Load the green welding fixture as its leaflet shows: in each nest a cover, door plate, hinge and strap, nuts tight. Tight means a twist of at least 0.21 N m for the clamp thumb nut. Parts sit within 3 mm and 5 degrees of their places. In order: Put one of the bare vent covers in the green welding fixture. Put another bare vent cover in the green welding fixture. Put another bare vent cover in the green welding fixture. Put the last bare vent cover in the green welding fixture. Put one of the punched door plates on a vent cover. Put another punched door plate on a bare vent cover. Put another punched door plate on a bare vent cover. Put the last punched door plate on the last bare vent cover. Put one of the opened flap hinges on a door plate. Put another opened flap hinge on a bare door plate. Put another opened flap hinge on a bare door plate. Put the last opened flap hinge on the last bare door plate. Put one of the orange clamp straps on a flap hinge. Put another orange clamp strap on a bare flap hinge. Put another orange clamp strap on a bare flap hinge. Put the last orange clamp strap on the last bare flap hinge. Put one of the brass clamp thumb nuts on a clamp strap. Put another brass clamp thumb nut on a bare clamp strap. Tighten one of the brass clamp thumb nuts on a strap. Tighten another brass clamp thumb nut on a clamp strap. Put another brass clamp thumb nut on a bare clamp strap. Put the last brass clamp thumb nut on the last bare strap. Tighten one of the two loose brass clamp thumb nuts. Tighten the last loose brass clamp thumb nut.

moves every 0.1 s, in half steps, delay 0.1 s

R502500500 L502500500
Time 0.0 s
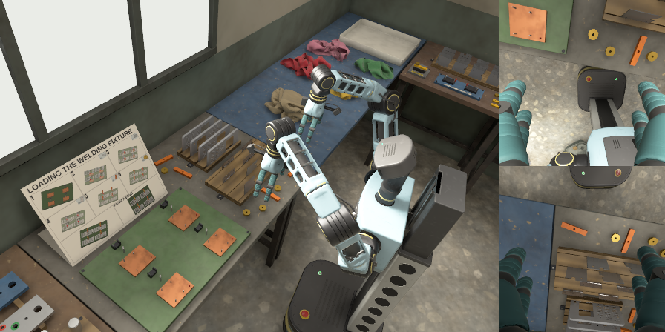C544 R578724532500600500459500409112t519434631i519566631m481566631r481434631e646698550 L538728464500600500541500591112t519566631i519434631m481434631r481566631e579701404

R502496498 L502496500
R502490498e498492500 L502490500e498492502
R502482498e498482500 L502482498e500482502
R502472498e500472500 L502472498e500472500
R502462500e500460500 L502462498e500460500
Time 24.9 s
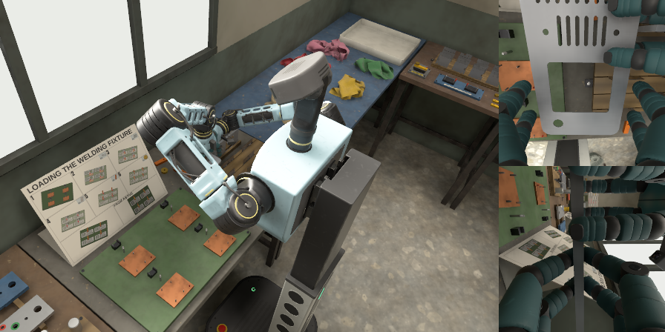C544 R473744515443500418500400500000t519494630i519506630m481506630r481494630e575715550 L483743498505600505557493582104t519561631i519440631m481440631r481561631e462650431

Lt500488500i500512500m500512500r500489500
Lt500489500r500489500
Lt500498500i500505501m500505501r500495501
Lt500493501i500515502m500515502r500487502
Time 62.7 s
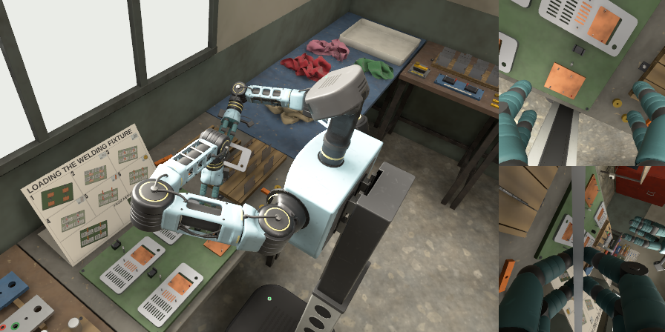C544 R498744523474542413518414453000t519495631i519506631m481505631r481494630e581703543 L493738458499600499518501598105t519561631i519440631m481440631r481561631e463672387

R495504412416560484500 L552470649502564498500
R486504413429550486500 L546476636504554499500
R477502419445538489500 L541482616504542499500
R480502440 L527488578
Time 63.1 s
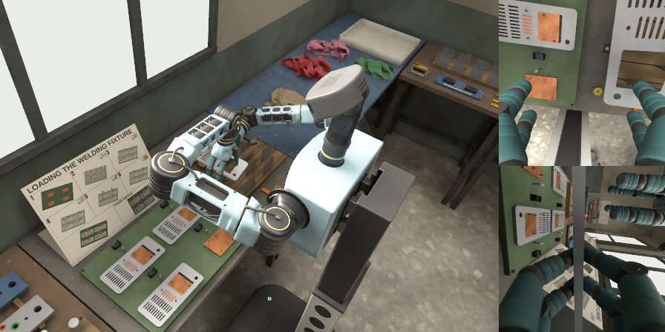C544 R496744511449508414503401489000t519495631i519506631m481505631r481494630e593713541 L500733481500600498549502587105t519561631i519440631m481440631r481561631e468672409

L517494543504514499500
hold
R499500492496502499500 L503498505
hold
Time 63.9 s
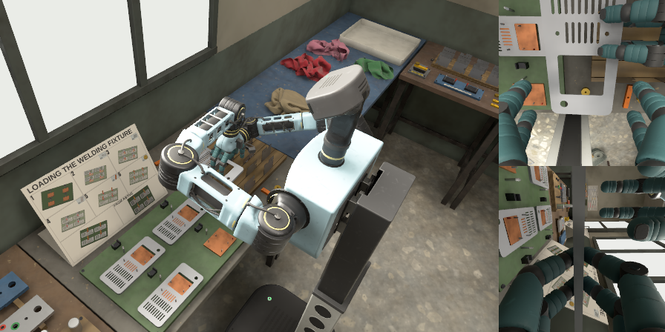C544 R494744505443500418500400500000t519495631i519506631m481505631r481494630e596717539 L503734489501600501557498582105t519561631i519440631m481440631r481561631e473673418

R499498496 L498560498
L500542498503500496500
hold
hold
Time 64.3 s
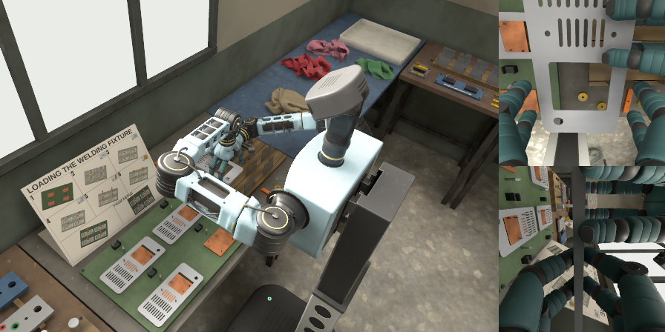C544 R493744505443500418500400500000t519495631i519506631m481505631r481494630e596717539 L503742489505600504557494582105t519561631i519440631m481440631r481561631e471678416

hold
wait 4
L501500494
hold
hold
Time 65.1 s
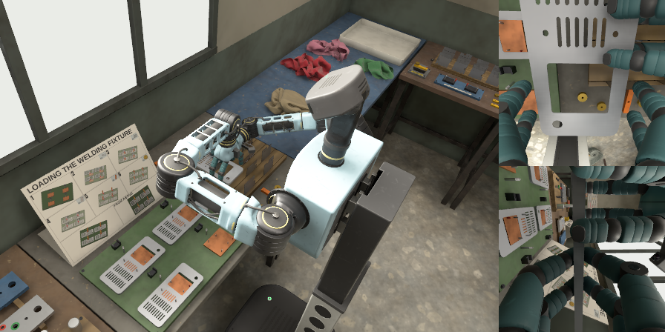C544 R493744505443500418500400500000t519495631i519506631m481505631r481494630e596717539 L503743489506600504557494582105t519561631i519440631m481440631r481561631e471678416

hold
hold
Lt500495500i500505500m500506500r500494500
Lt500488500i500511500m500512500r500488500
Lt500489500i500511500r500489500
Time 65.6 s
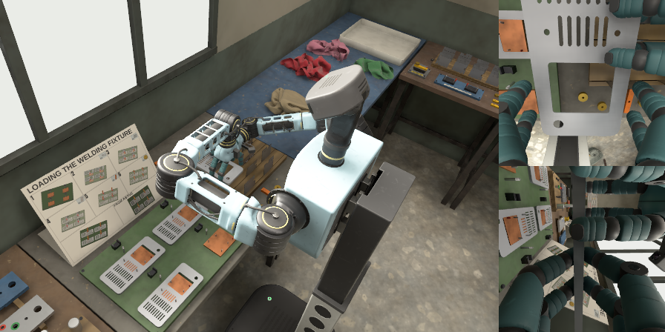C544 R493744505443500418500400500000t519495631i519506631m481505631r481494630e596717539 L503743488506600504557494582102t519559631i519441632m481441631r481559631e471679416

Lt500498500i500504500m500504500r500496500
Lt500493502i500514502m500515502r500486502
Lt500483501i500528500m500529500r500472500
Lt500477500i500535498m500536498r500464498
hold
Lm500536498
Li500535498
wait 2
Rt500507497i500487494m500488494r500512494
Rt500501500i500501500m500499500r500499500
Rt500498500i500502500m500502500r500498500
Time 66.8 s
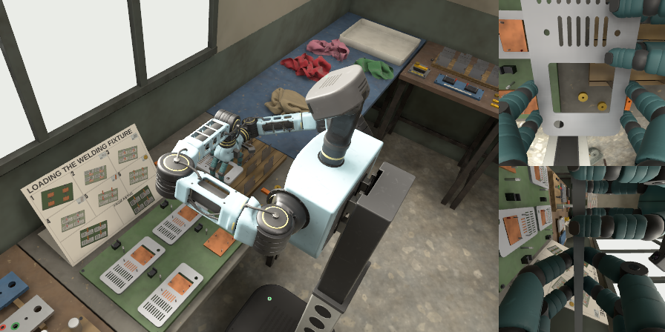C544 R493744505443500418500400500000t519494631i519506631m481506631r481493631e596717539 L503743488506600504557494582085t519550632i519449632m481449632r481550632e471679416

Rt500496500i500504500m500504500r500496500
Rt500490499i500509499m500509499r500491499
Rt500490500m500509500r500490500
Rt500494500i500505500m500506500r500494500
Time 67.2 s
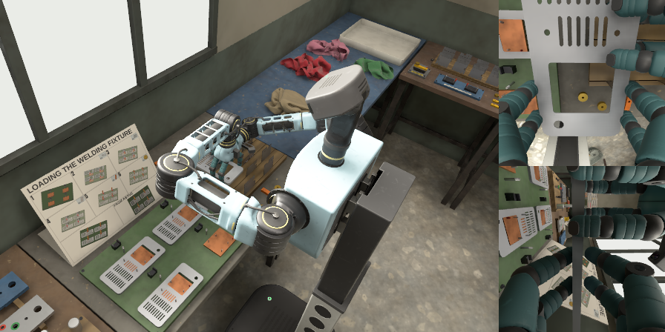C544 R493744505443500418500400500010t519487631i519513631m481512631r481487630e596717539 L503743488506600504557494582085t519550632i519449632m481449632r481550632e471679416

Rt500499500r500499501
R506500503 L495498491
R512504512 L487498480
R527504531506496501500 L483502459502490500500
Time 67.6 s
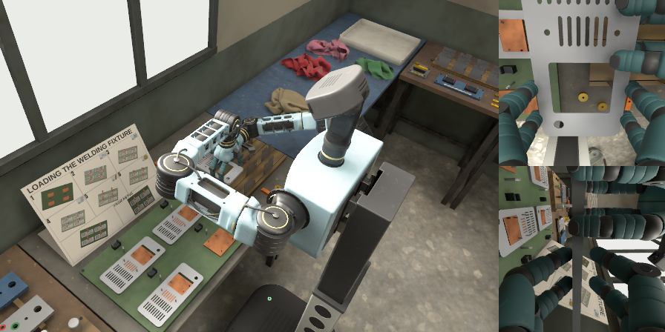C544 R494744506443500418500400500016t519484631i519516631m481516631r481484631e596717539 L503743488506600504557494582085t519550632i519449632m481449632r481550632e470679415

R545504548518490503500 L483510434500474502500e473492441
R561502545537474508500 L492522415500450502500e474492437
R573504524563456513500 L504534403498426502500
R577506499584438516500 L514544403495410503500
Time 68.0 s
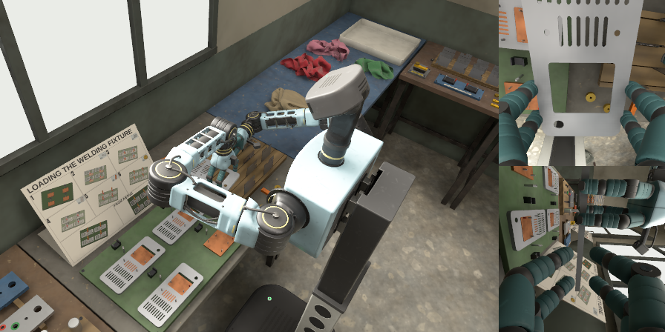C544 R500745512449508414503401490016t519484631i519516631m481516631r481484631e598714540 L500745479504600505543494590085t519550632i519449632m481449632r481550632e467678409

R572508482598428519500 L522548408496400501500
R566508471604424520500 L524550415496396501500
R561510466606424520500 L525554421496394501500
R557512463606424520500 L527560425494394501500
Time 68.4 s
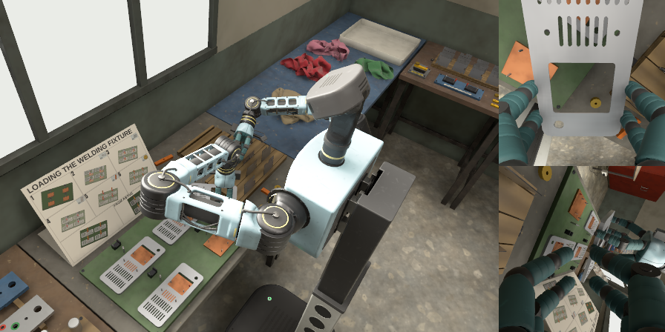C544 R512747509478547415523418448016t519484631i519516631m481516631r481484631e598705544 L503753466501600505493495600085t519550632i519449632m481449632r481550632e464679400

R556514459608422520500 L526564429494394501500
R554518454608422520500 L525576433494396499500
R555524450608422522500 L524588439494400499500e500552486
R553534452602426521500 L520594453496416499500
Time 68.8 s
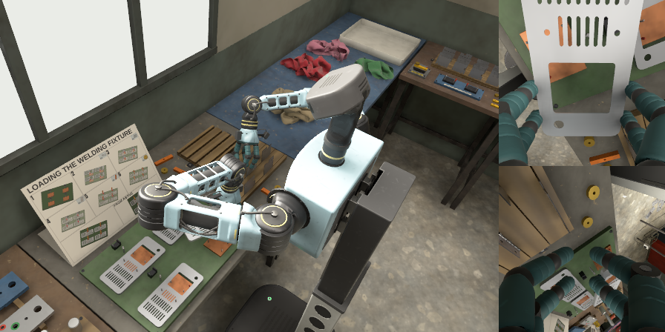C544 R521751504500586449555457428016t519484631i519516631m481516631r481484631e597698546 L506763455499600502441498581085t519550632i519449632m481449632r481550632e463684396

R546550455592432520500 L514590468496440499500
R537550464572448516500 L509570483498464500500
R522536475545468510500
R511516486523484506500 L503520496
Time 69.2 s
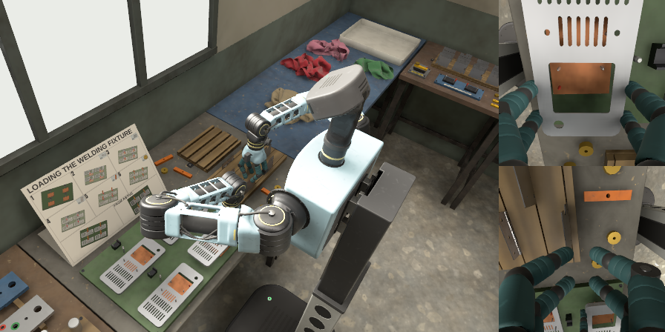C544 R528758498501600494580495440016t519484631i519516631m481516631r481484631e590697546 L508776450500600499418500558085t519550632i519449632m481449632r481550632e464693395

hold
hold
hold
hold
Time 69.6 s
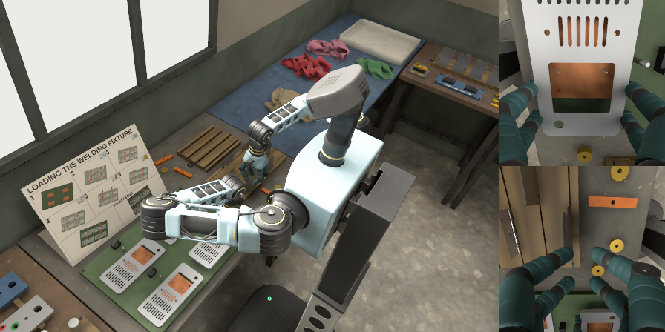C544 R528760497500600500582500443016t519484631i519516631m481516631r481484631e587698545 L508778450499600500418500557085t519550632i519449632m481449632r481550632e464694395

R499506518 L502502498
R496514536 L502508500500502502500
R494528548 L502514500
R496542546 L502520500
R497554532e510508500 L500522498
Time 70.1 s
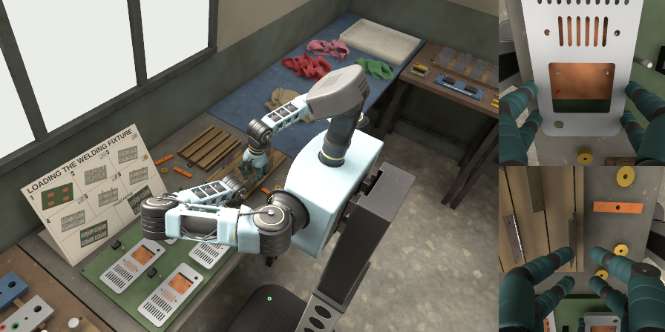C544 R528762501500600500582500443016t519484631i519516631m481516631r481484631e589698546 L508779450499600500418499557085t519550632i519449632m481449632r481550632e464695396

R499562518 L500522498
R499560506 L500516498
R502552500
R502536498
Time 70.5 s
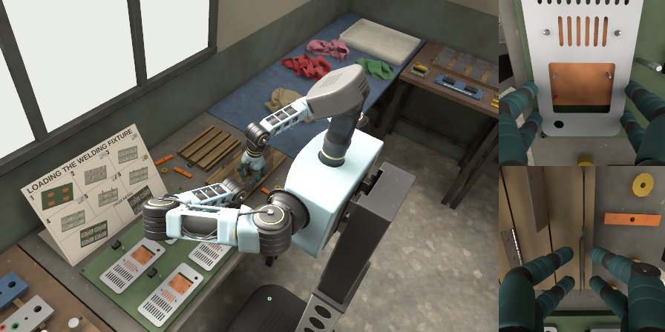C544 R527771506500600500582500443016t519484631i519516631m481516631r481484631e590700545 L508783450499600499418499557085t519550632i519449632m481449632r481550632e465697396

hold
hold
hold
hold
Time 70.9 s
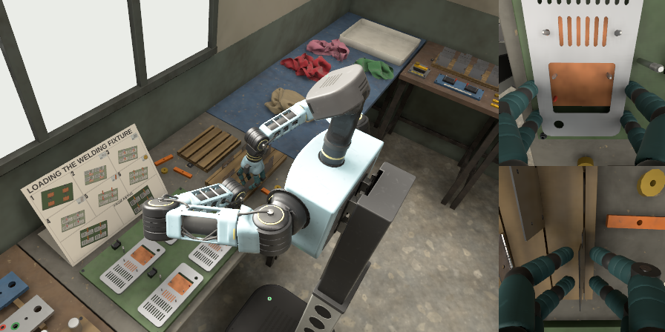C544 R527775506500600500582500443016t519484631i519516631m481516631r481484631e590701545 L508783450499600500418500557085t519550632i519449632m481449632r481551632e465697396

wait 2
Rt500505500i500495500m500495500r500506500 Lt500484501i500526500m500527500r500474500
Lt500495501i500509501m500509501r500491501
Rt500505500i500495500m500495500r500506500 Lt500501500i500499500m500499500r500501500
Rt500505500i500494500m500495500r500506500 Lt500503500i500497500m500497500r500503500
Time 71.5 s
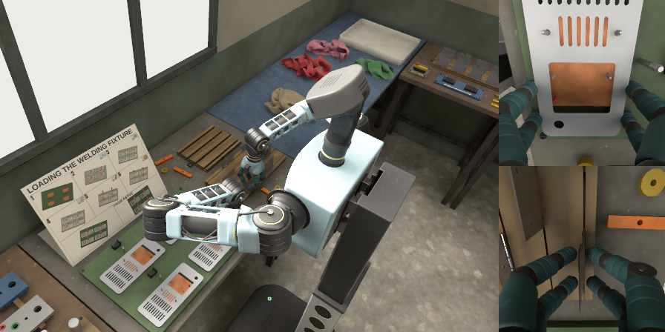C544 R527775506500600500582500443008t519488631i519512631m481512631r481489631e590701545 L508783450499600500418500557087t519551632i519448632m481448632r481551632e465697396

Rt500505500i500495500m500495500r500506500 Lt500503500i500497500m500497500r500503500
Rt500505500i500494500m500495500r500505500
Rt500501499i500498499m500499499r500502499
Rt500505497i500490495m500491496r500510495 Li500499500m500499500
Rt500511494i500482490m500482490r500519489 Lm500499500
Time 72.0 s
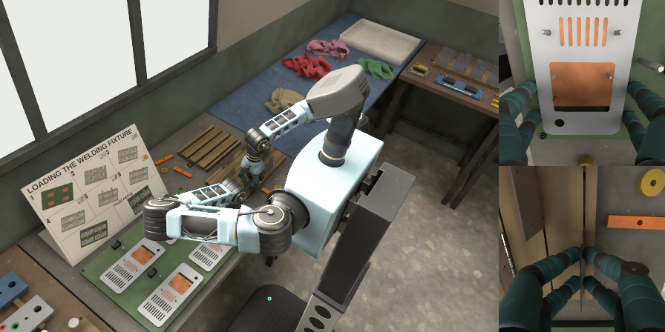C544 R527775506500600500582500443000t519493631i519508632m481508631r481493632e590701545 L508783450499600499418499557093t519555632i519445632m481445631r481554632e465697396

Rt500514492i500477486m500477487r500524486 Li500499500
Rr500523486
Rt500513493i500478487
Rm500479488
Lm500499501r500501501
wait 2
R498498498 Li500499501
hold
Li500501500r500500499
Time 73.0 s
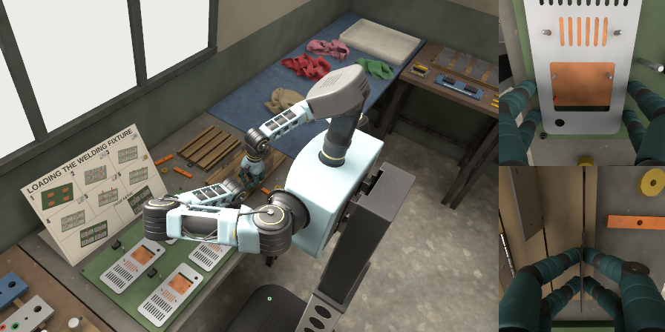C544 R527775506500600500582500443000t519495630i519506630m481506630r481495631e590701545 L508783450499600499418499557095t519555632i519444632m481445632r481555633e465697396

Li500501500m500498499
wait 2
R500474498498500500500 L500482498t500498499i500502499m500501499r500498499
R500448498492504499500 L500462498m500502499
R494426499468522495500 L500432500i500502499m500503499
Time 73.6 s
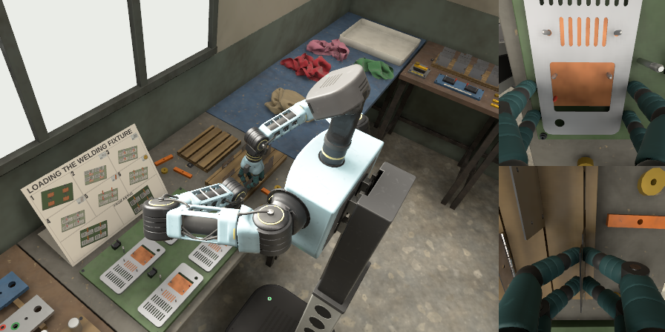C544 R527774505500600500582500443000t519495630i519506630m481506630r481495631e590701545 L508783450499600499418500557093t519554632i519445632m481444632r481554632e465697396

R488418500443542488500 L502408502t500497501i500504501m500505501r500495501e492450497
R478422498421558485500 L499394516t500499500i500501500m500501500r500499500
R472430497410566483500 L497388530
R468440495404570482500t500512494m500479487 L494390550
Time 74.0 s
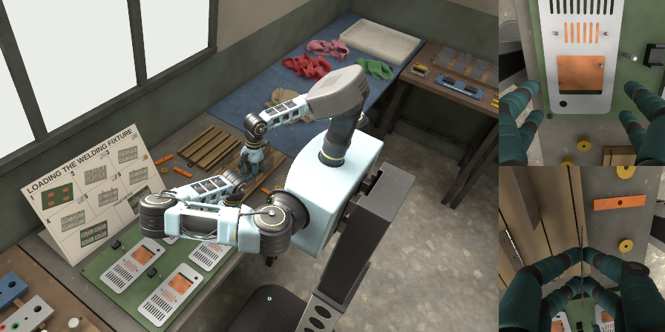C544 R526763505503597478572483432000t519495630i519506630m481506630r481495631e594698546 L508771451499600500418499557087t519551631i519448632m481448632r481551632e464690395

R466448494402570481500 L491394563t500501500r500501500
R465454492402572481500 L489402575
R465458490402572481500 L488406583500500498500
R464462488402572481500 L489412589
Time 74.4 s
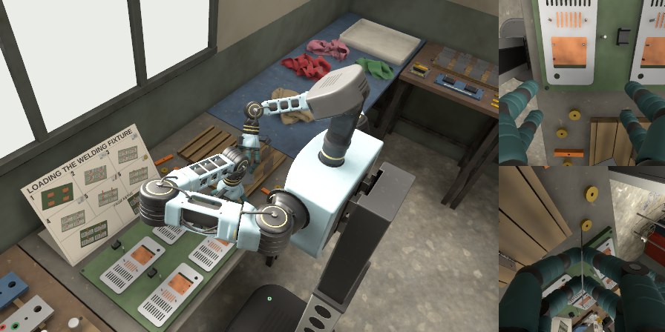C544 R521755503494575434543442431000t519495630i519506630m481506630r481495631e599700546 L507755460498600500418499557089t519552631i519447632m481447631r481552631e464683399

R462464483402572481500 L488416595
R459466477402572481500 L488422597
R456470470404572482500 L486428597
R452476457416562484500 L487438587
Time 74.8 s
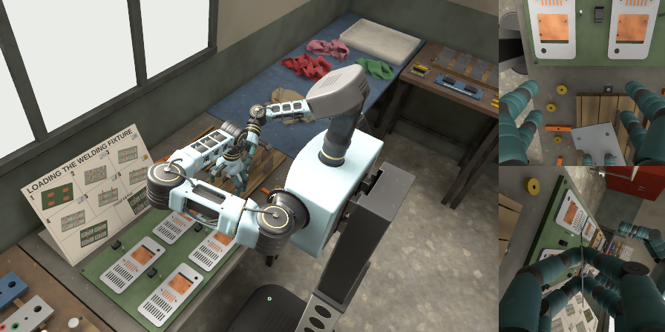C544 R515748500470535411515410459000t519495630i519506630m481506630r481495631e604705544 L505742474499600499418500557089t519553631i519447632m481447631r481552631e467678409

R452484447431550486500 L490450573
R463492455455534490500 L494466548
R479496470475520494500 L496482526
hold
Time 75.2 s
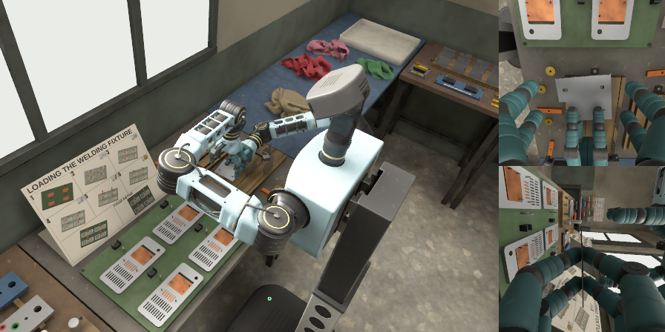C544 R507744494447504416502400495000t519495630i519506630m481506630r481495631e607712540 L503733487500600499418500557089t519553631i519447632m481447631r481552631e472675417

hold
hold
hold
L499522494504494499500
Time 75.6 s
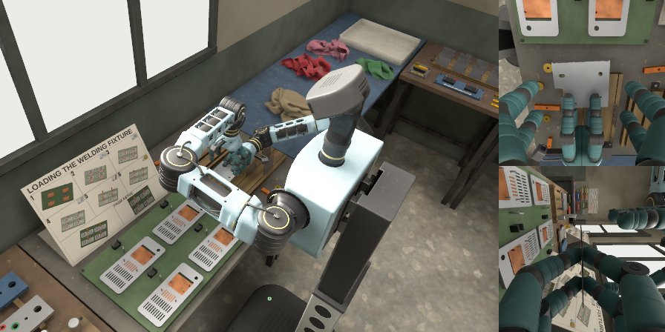C544 R506744492443500418500400500000t519495630i519506630m481506630r481495631e607714540 L503733488499600500418500557089t519553631i519447632m481447631r481552631e472675418

L497544491507490497500
L497558491507490497500
L497556491
L501540494
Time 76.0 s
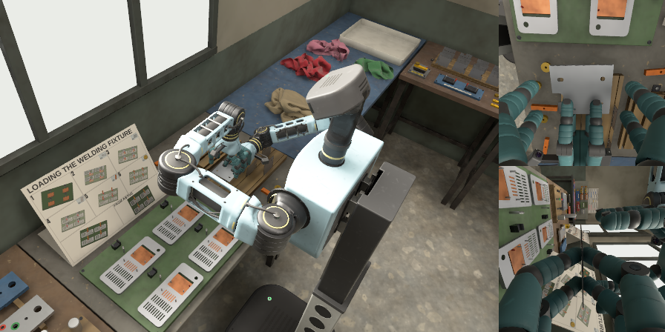C544 R506744492443500418500400500000t519495630i519506630m481506630r481495631e607714540 L503739488501600502416499554089t519553631i519447632m481447631r481552631e471678417

L501522496502498498500
hold
hold
hold
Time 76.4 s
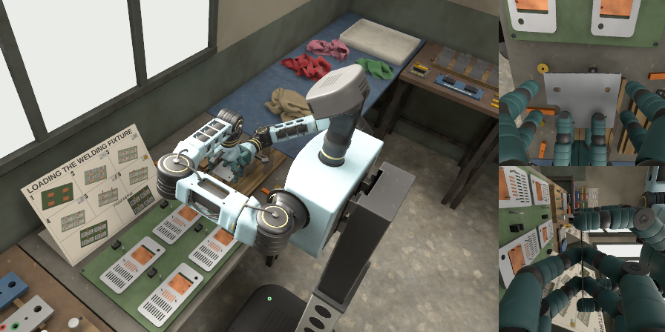C544 R506744492443500418500400500000t519495630i519506630m481506630r481495631e608714540 L503742488501600503415499553089t519553631i519447632m481447631r481552631e471680416

hold
Lt500488500i500511500m500512500r500489500
hold
Lt500489500i500510500m500512500r500489500
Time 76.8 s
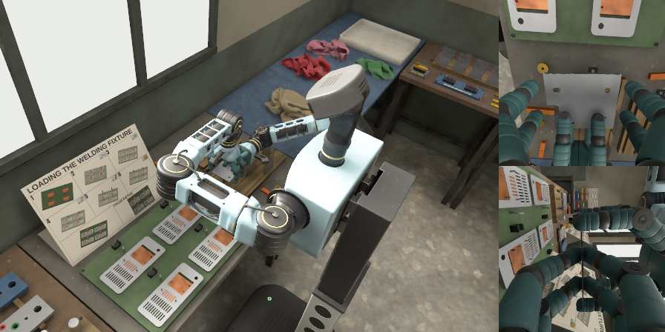C544 R506744492443500418500400500000t519495630i519506630m481506630r481495631e607714540 L503743488501600503415500553084t519550631i519449632m481449631r481550631e471680416

Lt500501500i500499500m500504500r500496500
Rt500511495m500478487 Lt500499500i500499500m500500499r500500499
Lt500496500i500506500m500504500r500495500
Li500506500
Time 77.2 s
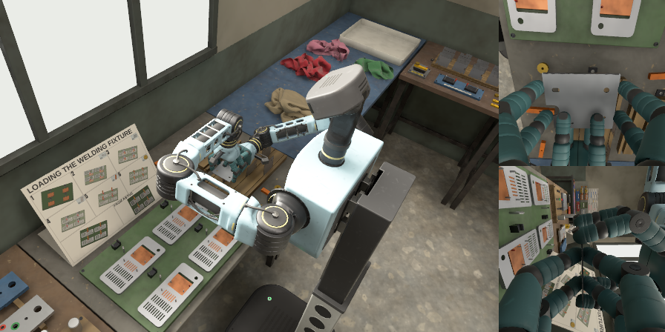C544 R506744492443500418500400500000t519494630i519506630m481506630r481495631e608714540 L502743488501600503415500553074t519544631i519454632m481459631r481544631e471680416

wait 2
Rt500506497i500489494m500489494r500512494
Rt500501500i500501500m500500499r500501500
Rt500498500i500502500m500502500r500498500
Rt500496500i500504500m500503500r500496500
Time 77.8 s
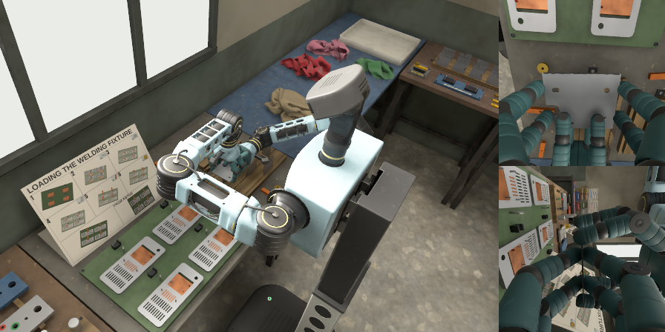C544 R506744492443500418500400500000t519494630i519508631m481508630r481494631e607714540 L502743488501600503415500553072t519543631i519455631m481460631r481544631e471680416

Rt500493500i500506500m500506500r500491500
Rt500492501i500506500m500506500r500491500
Rt500495501r500494500
Rr500498500
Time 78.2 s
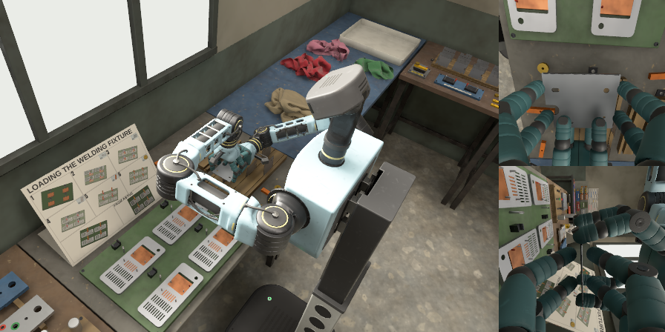C544 R506744492443500418500400500011t519486631i519513631m481514631r481486631e607714540 L503743488501600503415500553072t519543631i519455631m481460631r481543631e471680416

R505500505 L496500489
R513500516 L484500473
R528498537508494501500 L462500447
R547498559520486503500 L437498416
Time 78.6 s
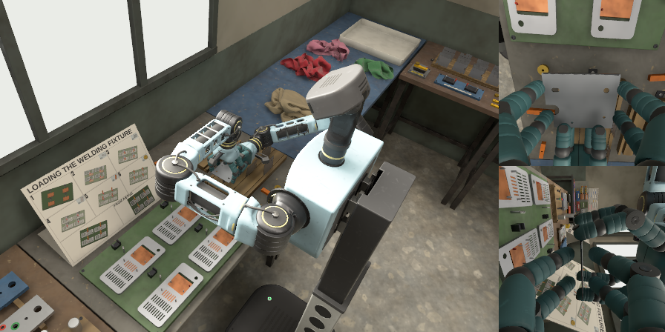C544 R507744495443501418500400499014t519485631i519515631m481515631r481485631e609713540 L501743485501600503415499553072t519543631i519455631m481460631r481543631e469680413

R559496573539472509500 L414500394500502502500e460492386
R567498574559456512500 L397504379498502502500e465490370
R568498568577444515500 L387508374
R567498560584438516500 L382512371496502499500
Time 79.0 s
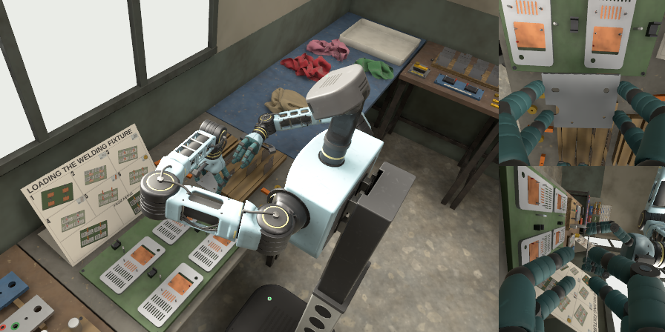C544 R516744504455516412506402480014t519485631i519515631m481515631r481485631e611707542 L488743471501600504415499553072t519543631i519455631m481460631r481543631e464679400

R566500554590434517500 L380516370
R563502547590434517500 L380522370496504499500
R562504543592434518500 L380532372496504501500
R562506541593434516500 L379540374
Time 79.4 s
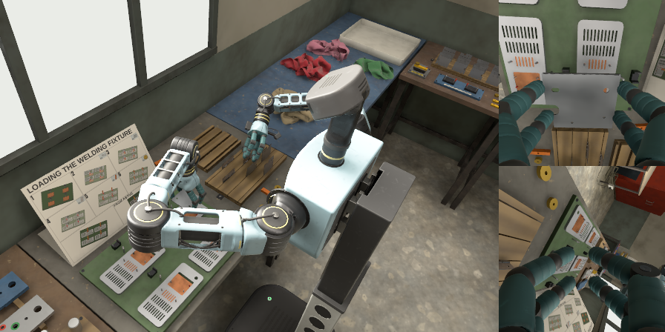C544 R527745513484558420530426440014t519485631i519515631m481515631r481485631e611698545 L467746450501600502416500555072t519543631i519455631m481460631r481543631e462680373

R562508539593434516500 L383552377
R564510539592434518500 L386566381498502502500
R567518538592434518500 L397586391496502501500e519524444
R571528538592434518500 L408608405e514526466
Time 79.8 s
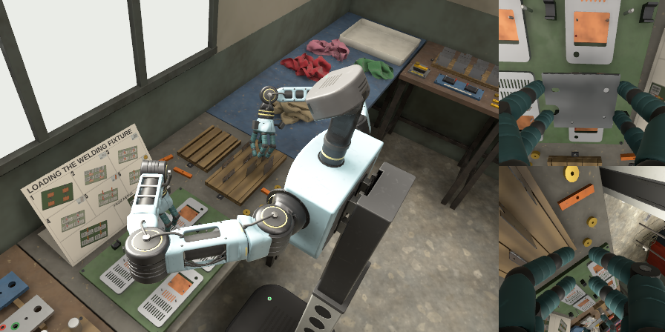C544 R536748518498585448554457428014t519485631i519515631m481515631r481485631e613694545 L451754435501600502417500556072t519543631i519455631m481460631r481543631e465683362

R565542533586438517500 L431620428497502504500e506528489
R554556527575446513500 L457620454
R538554517555460509500 L478596476499502504500
R523538508534474506500 L492560488
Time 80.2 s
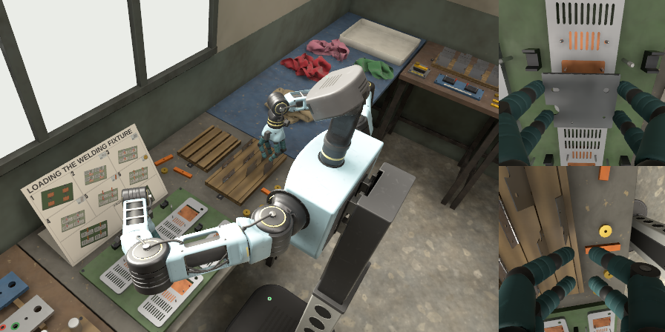C544 R546755524502599490578492437014t519485631i519515631m481515631r481485631e619690544 L441771425501600500417501556072t519543631i519455631m481460631r481543631e467687358

R512520504
hold
hold
R502500498
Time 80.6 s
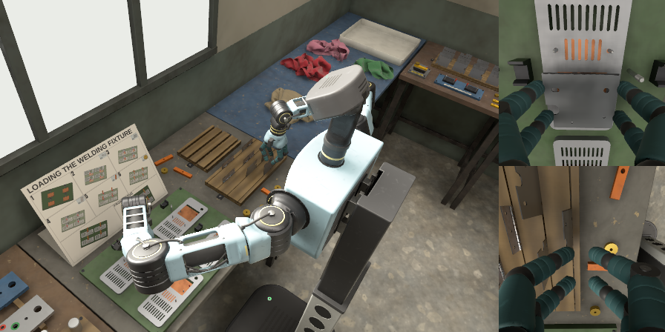C544 R548758525500600500583500444014t519485631i519515631m481515631r481485631e621691544 L440777424500600500418500557072t519543631i519455631m481460631r481543631e466689359

hold
hold
hold
L502498502
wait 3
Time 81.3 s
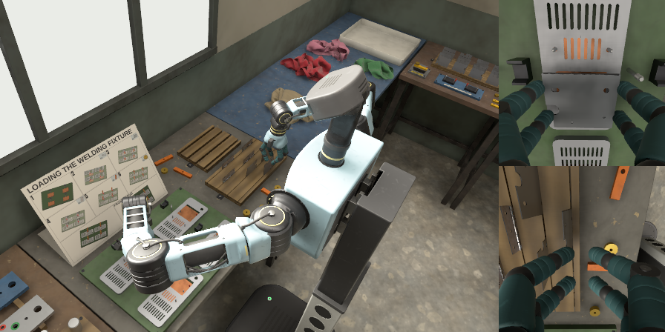C544 R548758525500600500583500444014t519485631i519515631m481515631r481485631e621691544 L440777424500600500418500557072t519543631i519455631m481460631r481543631e466690360

hold
R499506518 L500506498503500496500
R496514536 L498512498505500495500
R494528546500502502500 L498520498
R493542543 L500522500503500496500
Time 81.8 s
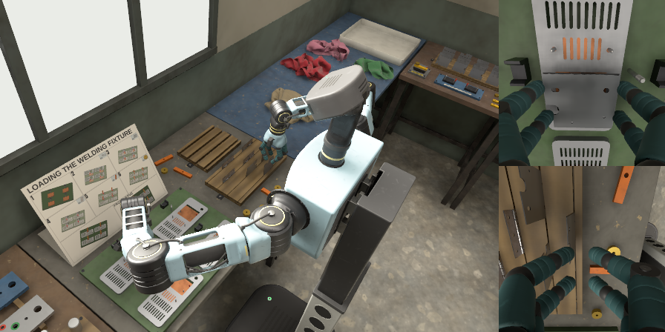C544 R547760528500600500583500444014t519485631i519515631m481515631r481485631e621691544 L440778424502600501418501557072t519543631i519455631m481460631r481543631e466690360

R497554530 L502518498
R499562516
R501558506
R502552500
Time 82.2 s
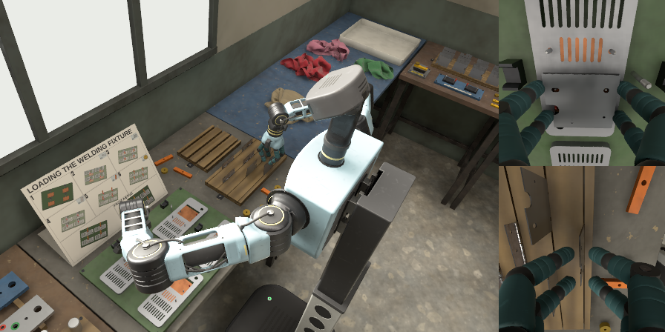C544 R546768533500600500582500443014t519485631i519515631m481515631r481485631e620692544 L440781424503600502418501557072t519543631i519455631m481460631r481543631e466691360

R502534498
hold
hold
hold
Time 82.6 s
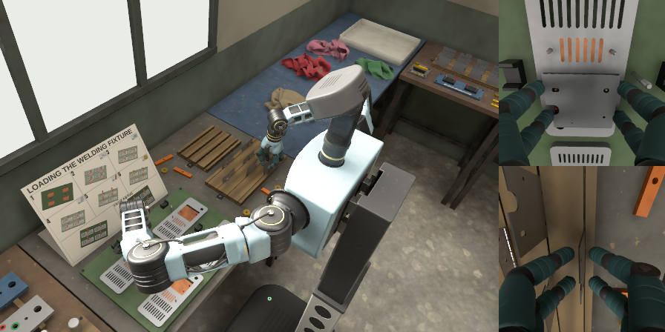C544 R546773533500600500582500443014t519485631i519515631m481515631r481485631e619695544 L440781424503600502418501557072t519543631i519455631m481460631r481543631e466691360

R500500498
hold
Rt500505500i500496500m500496500r500505500 Lt500497500i500504500m500502500r500497500
Lt500499500i500501500m500501500r500499500
Rt500505500i500496500r500505500 Lt500501500i500499500m500499500r500501500
Rt500505500i500496500m500496500r500505500 Lt500503500i500497500m500497500r500503500
